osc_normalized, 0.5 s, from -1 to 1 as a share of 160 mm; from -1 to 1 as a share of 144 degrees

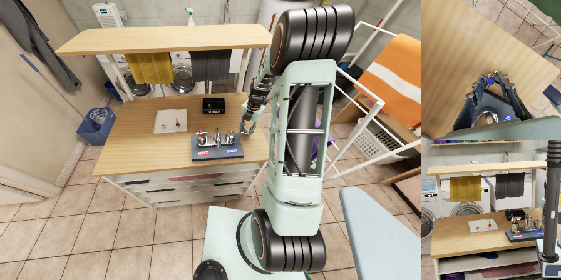R 537 23 39, 0 0 -100, -49 -87 0, 37. Camera -6 146 645, 60 9 -80, 15 -99 0

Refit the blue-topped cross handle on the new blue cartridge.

[-0.132, 0.152, 0.467, 0.000, 0.000, -0.002, 0.60]
